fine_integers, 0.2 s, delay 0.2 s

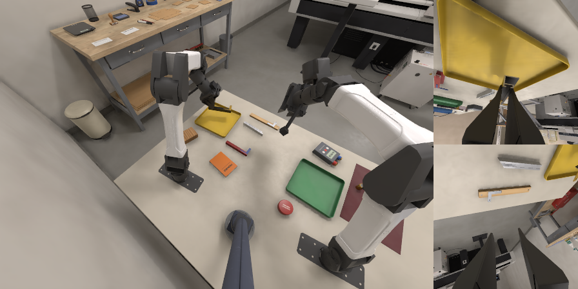R 453 20 166, 55 33 -76, -22 94 25, 38. L 431 357 71, 18 -55 -81, 96 28 2, 12. Camera -98 35 633, 49 27 -83, 49 -87 0
45259,2027,16621,-1749,24804,4117,3771,43085,35749,7061,15620,20686,-4730,1220

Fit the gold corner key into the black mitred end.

45281,2008,16623,-1727,24799,4102,3768,42524,35536,5375,15686,20694,-5091,220
